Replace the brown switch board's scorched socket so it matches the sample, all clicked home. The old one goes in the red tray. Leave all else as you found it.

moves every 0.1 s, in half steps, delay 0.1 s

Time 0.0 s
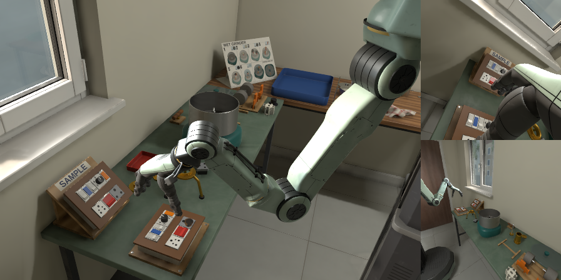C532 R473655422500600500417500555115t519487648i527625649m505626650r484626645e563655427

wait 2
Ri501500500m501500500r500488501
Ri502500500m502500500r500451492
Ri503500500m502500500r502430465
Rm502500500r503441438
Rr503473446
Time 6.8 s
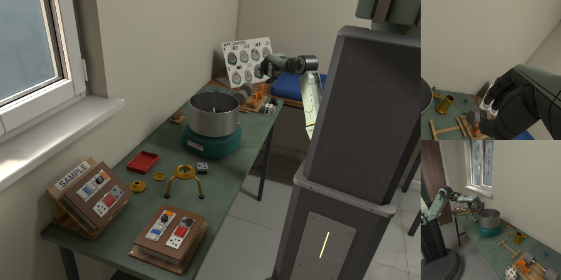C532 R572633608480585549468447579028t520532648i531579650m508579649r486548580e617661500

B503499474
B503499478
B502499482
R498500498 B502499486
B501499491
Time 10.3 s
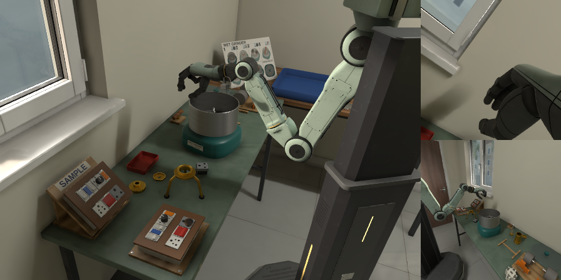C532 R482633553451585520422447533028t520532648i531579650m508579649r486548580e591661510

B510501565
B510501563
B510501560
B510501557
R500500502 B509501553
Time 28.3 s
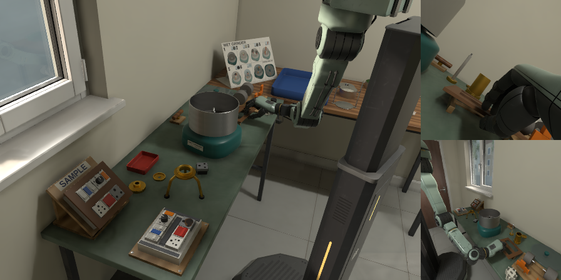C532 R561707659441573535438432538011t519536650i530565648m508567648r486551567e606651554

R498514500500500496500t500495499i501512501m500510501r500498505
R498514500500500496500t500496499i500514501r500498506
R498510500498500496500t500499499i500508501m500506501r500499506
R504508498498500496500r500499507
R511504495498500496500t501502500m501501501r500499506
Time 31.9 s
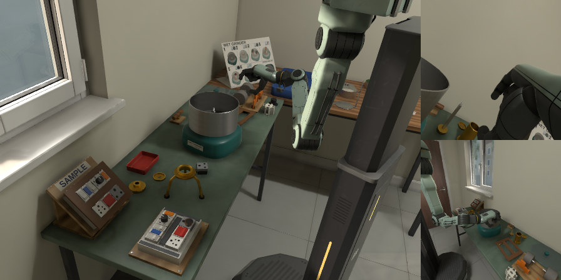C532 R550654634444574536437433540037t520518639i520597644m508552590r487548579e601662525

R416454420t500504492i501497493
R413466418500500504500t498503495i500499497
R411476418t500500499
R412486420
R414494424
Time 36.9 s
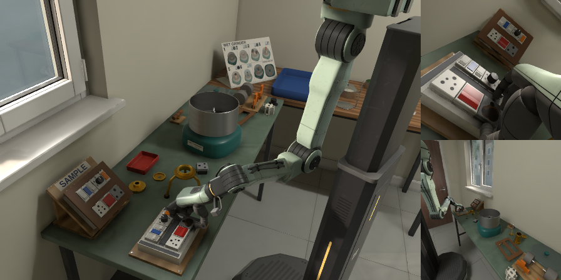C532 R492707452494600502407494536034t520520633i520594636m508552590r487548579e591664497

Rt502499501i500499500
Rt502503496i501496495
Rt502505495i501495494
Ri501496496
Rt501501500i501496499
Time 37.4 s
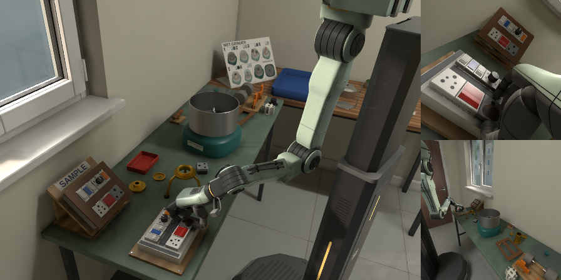C532 R492708452494600502407494536028t521523629i522589631m508552590r487548579e592664497

Rt500498502i501495500
Ri501495500
Ri500498500
Rt501509498i501493497m500500498r500500499
Rt501518495i502486494m500500496r500500496
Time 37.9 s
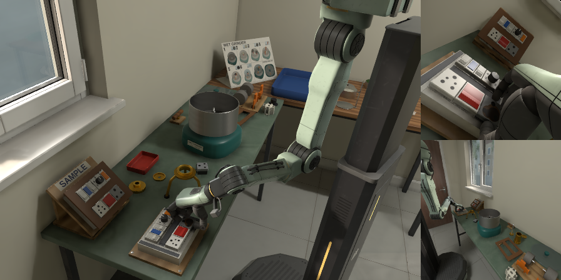C532 R492708452494600502407494536027t521522630i523584631m508552590r487548579e592664497

Rt502524492i503481491
R500496500m500500496r500500496
R500486500t502523491i503480492m500500496r500500497
R498468502r500500497
R500450502i504480491m501500496r500501497
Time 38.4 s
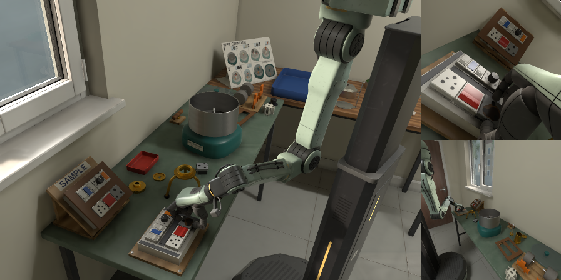C532 R492706452494600502407494536025t521524631i523584630m508553583r487548574e592664497

R500448500
R498450500m500500496r500501497
R498464500
Rt502521492m500501497r500501497
R502498500
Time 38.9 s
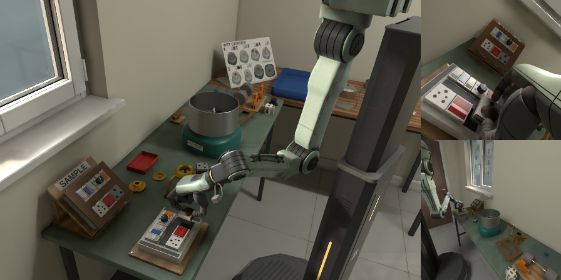C532 R492694452494600502407493536023t522526630i524583630m508553578r487550570e590664495

hold
Rm500501499r500502499
R491494509503500512500
R477484525511500527500
R461476545517502542500
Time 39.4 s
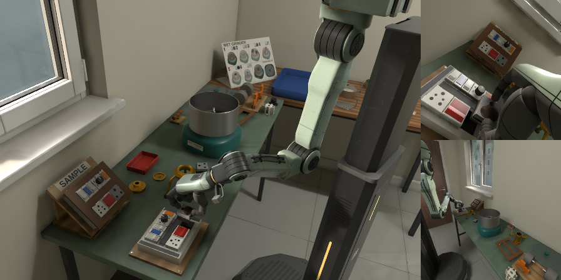C532 R490693454487599505408487536024t522526630i524583630m508554576r486552567e591664496

R445468563521502554500
R437468576521500554500
R436470584518500548500
R437474590515500538500
R439476596512500529500
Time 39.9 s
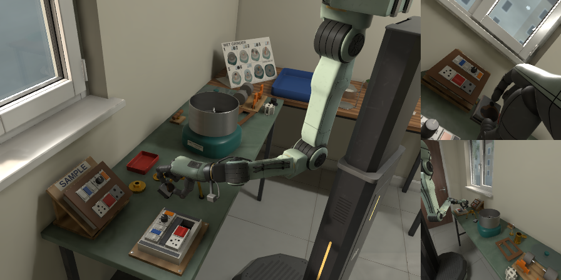C532 R472684474447582521424442530024t522526630i524583630m508554576r486552567e599665503

R442480602506500519500
R442486604503500510500
R443496606500500500500
R443506610497500492500
R450514603494502485500
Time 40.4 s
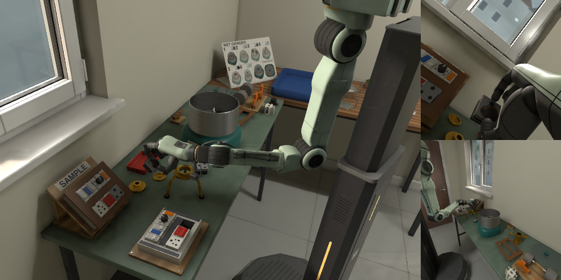C532 R456681502440576524429435527024t522526630i524583630m508554576r486552567e598665503

R461520589491502479500
R464524581491500477500
R464532581488500471500
R464540583486502465500
R464544583485502464500
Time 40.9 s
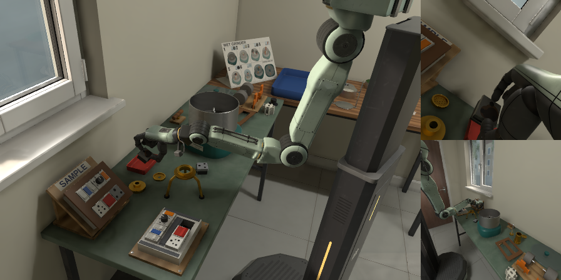C532 R445689526459590516416456533024t522526630i524583630m508554576r486552567e583663504

R464546585485500462500
R466544581485500462500
R472536566490500469500
R481524545493500479500
R493510521
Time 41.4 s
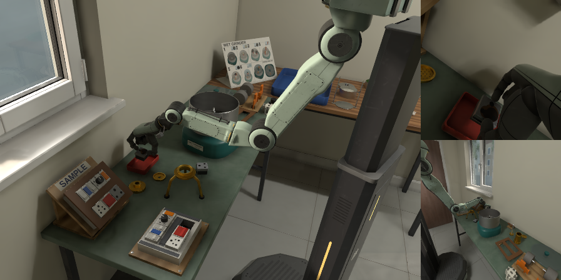C532 R438702547491600503407491536024t522526630i524583630m508554576r486552567e557655515

hold
hold
hold
R496524500
R494546499
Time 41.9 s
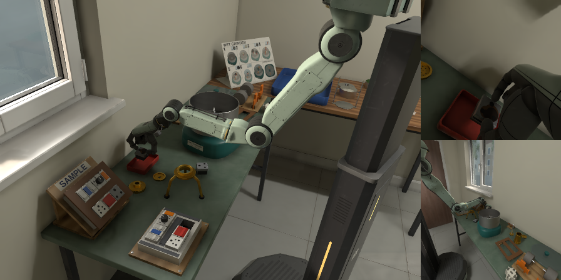C532 R437703548493600503407493536024t522526630i524583630m508554576r486552567e554653516

R496546499
R498530500
R500516500
hold
hold
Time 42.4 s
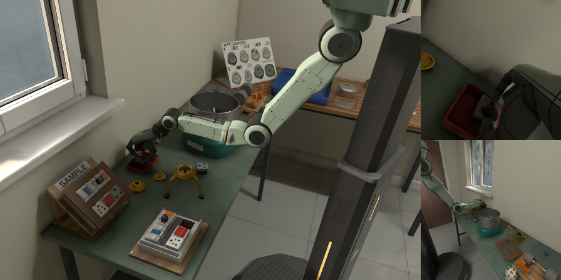C532 R436712548493600503407493536023t522526630i524583630m508554576r486552567e553652517

Rt501511496i501490496
R500502498t499500500i500499500
Rt500499500i500501500
Rt500498500
Ri500501500
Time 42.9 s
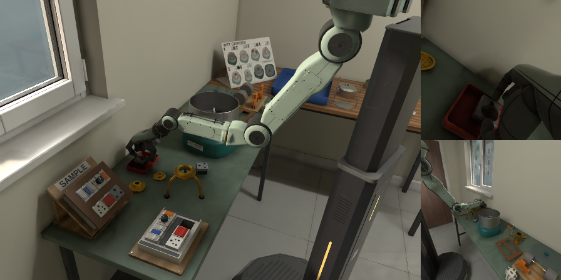C532 R436712548493600503407493536024t522526630i524584631m508554576r486552567e553652517

Rt500498500i500501500
R502498500t499495502i499506500m500500501r500500501
R502492502t497494506i498511506m500499506r500498505
R502470502t498496504i497508506m500500507r500499506
R506446499500498504500t498499503i498503504m500500507r500499506
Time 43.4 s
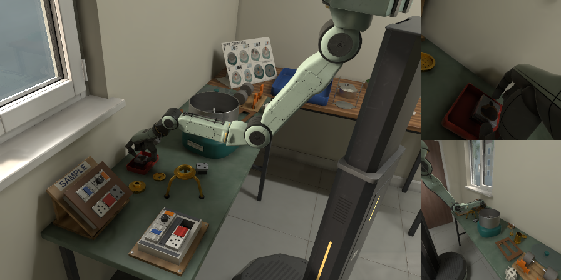C532 R437710548493600503407493536035t520519634i522593634m508554580r487551570e553653516

R522438497504496518500m500500506r500499506
R540442497506494530500m500499505r500498505
R550444496506492534500t502500500m500499504r500498504
R558444495507490539500
R564446492505486544500m500499502
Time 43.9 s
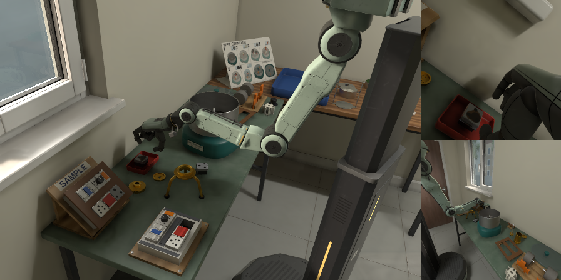C532 R445693547470595507410470530035t520519635i521594636m508553588r487548579e569659513

R566452494505486542500r500500501
R564466496502486532500
R564478494499486522500
R568492496496484513500
R586516493491478495500
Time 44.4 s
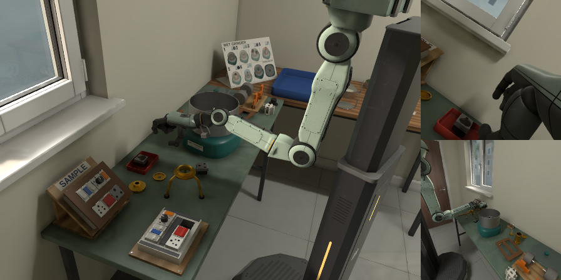C532 R462683545443582503420443518035t521519635i521594636m508552590r487548580e594664506

R598538490489474477500
R595552488487474463500
R587562489488474455500
R585568487492476451500
R579564488494478452500
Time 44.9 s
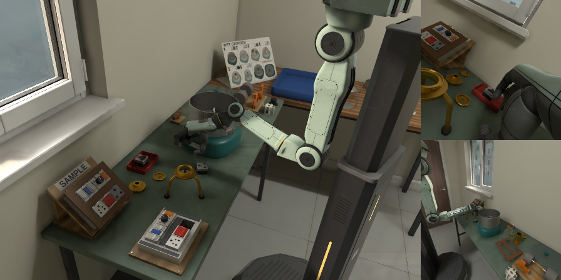C532 R488695541469594484405469502035t521519635i521594636m508552590r487548580e601665502

R564548492495484462500
R544532495497490474500
R522516497498494486500
R506506499
hold
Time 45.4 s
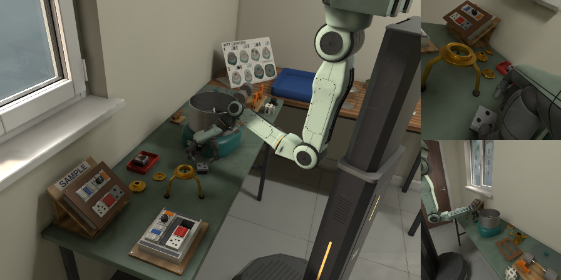C532 R502705539494598479401492492035t521519635i521594636m508552590r487548580e600665503

hold
R502514500
R502528502
R502530502
R502524500500498500500
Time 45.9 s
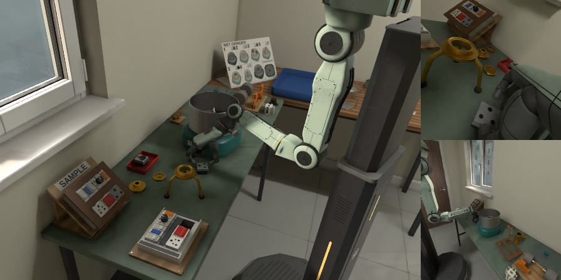C532 R502709539495598479401493492035t521519635i521594636m508552590r487548580e600665503

R502520500
R500514500
R500508500
hold
hold
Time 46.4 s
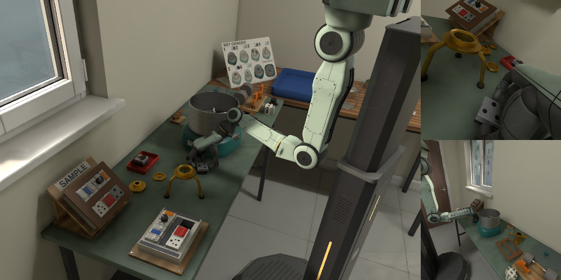C532 R502713539495598479401493491034t521519635i521594636m508552590r487548580e600665503

R500500500t500502497i500498497
Rt501505494i501495494
Ri501495495
Rt501504497i501496498
Ri500496500
Ri501495500
Rt499498501i500499499
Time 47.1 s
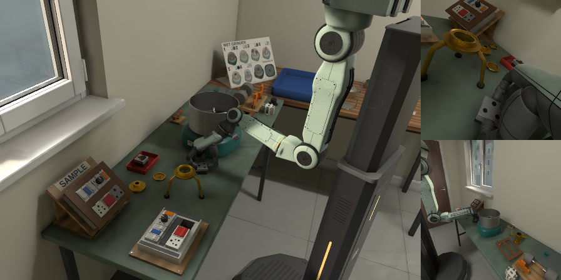C532 R502713539495598479401493491026t522524629i522587631m508552590r487548580e600665503

Rt500503501i501495498m500500498r500500499
Rt500510499i501490496m500500496r500500496
Rt501515497i502486495
R500500500t501515496m500500496r500500496
R500492500t502518493i503485495m500500496r500500497
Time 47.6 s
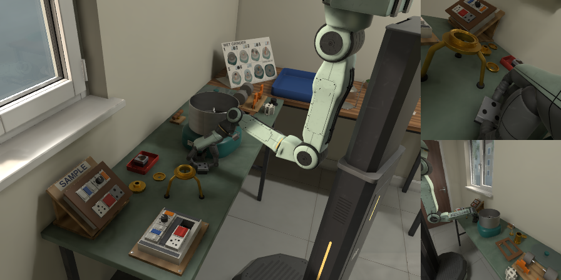C532 R502713539495598479401493491025t522523631i523584630m508552586r487548576e600665503

R500484500m500500496r500500497
R500474500m500500496r500501497
R500468500m500500496r500501497
R500464500
R500468500m500500497r500501497
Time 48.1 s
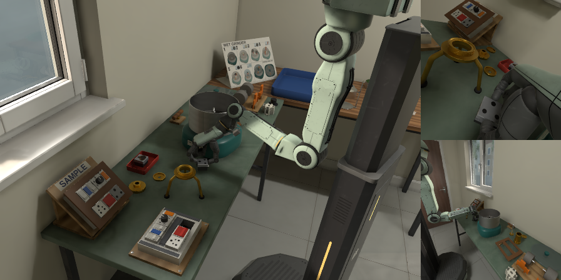C532 R502707539495598479401493491025t522524631i524584631m508552579r487549571e600665503

R498480500
Rm500501498r500501498
hold
Rm500502499r500501499
R498496500
R485478506497502512500
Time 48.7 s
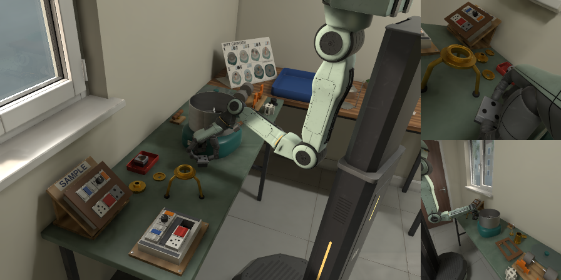C532 R502703539495598479401493491025t522524631i524584631m508553576r487551568e599665504

R467456510497502527500
R449434508497502539500
R436420502496502547500
R430416486496502549500
R425420467496500549500
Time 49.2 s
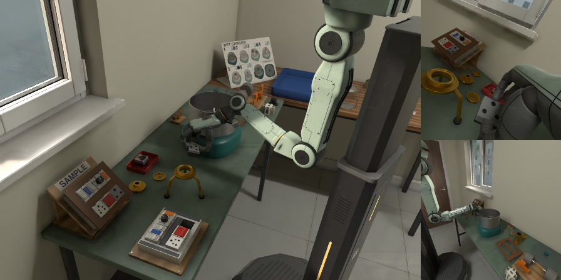C532 R490689540468592477406466493026t522524631i524584631m508554576r486551568e598665505

R428430442495498543500
R436442421496498533500
R446458402497498523500
R454472389498496514500
R463484382499494508500
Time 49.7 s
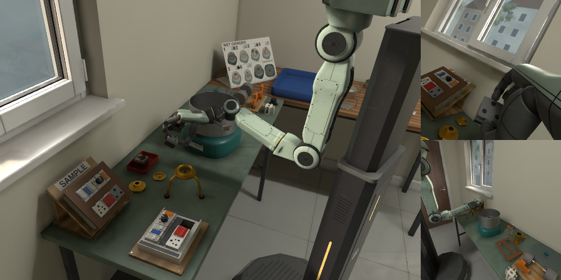C532 R470671523440576473423437493026t522524631i524584631m508554576r486551568e600665503

R471492379500494502500
R481502379500496496500
R490506384499500492500
R499512397501504490500
R507516410501506488500
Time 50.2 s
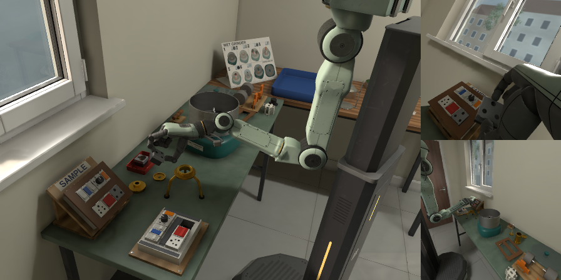C532 R462669491442576472423437491026t522524631i524584631m508554576r486551568e601665503

R513518422500508486500
R518520433500510484500
R523522441500512482500
R525524444500514482500
R534532445499518478500
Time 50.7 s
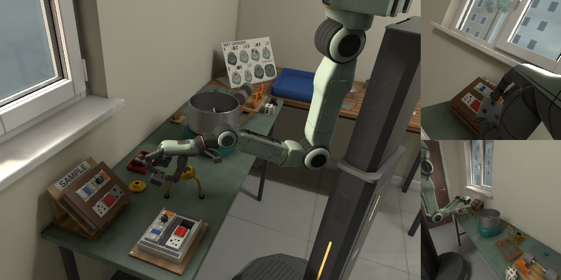C532 R467675470451584477414449498026t522524631i524584631m508554576r486551568e602665504

R544540446499524472500
R550546449498526468500
R563554454494532465500
R572560459491536461500
R563552470492532465500
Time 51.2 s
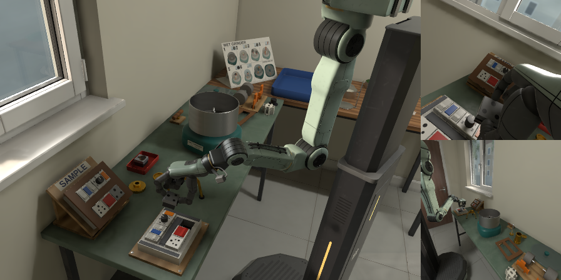C532 R480687456471594484406474521026t522524631i524584631m508554576r486551568e599665503

R544538482493522475500
R523520491494512487500
hold
hold
hold
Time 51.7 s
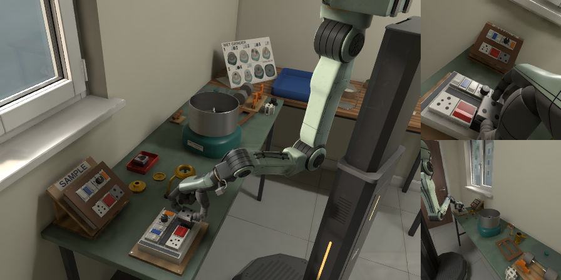C532 R491696451485597483409493540026t522524631i524584631m508554576r486551568e597665501

R502514500500498496500
R502526502t503517493i501484494
R500528502500498498500
R500524500
R500520498
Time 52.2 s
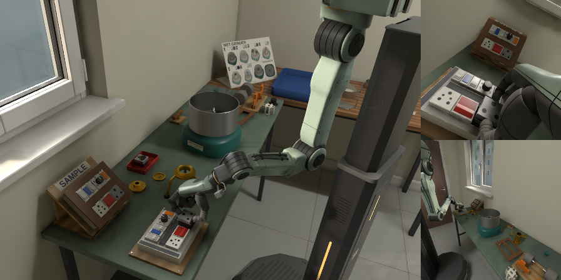C532 R492701451488598482408495539026t524524630i522584631m508554576r486551568e597665502

R502516500
R500510500
hold
hold
hold
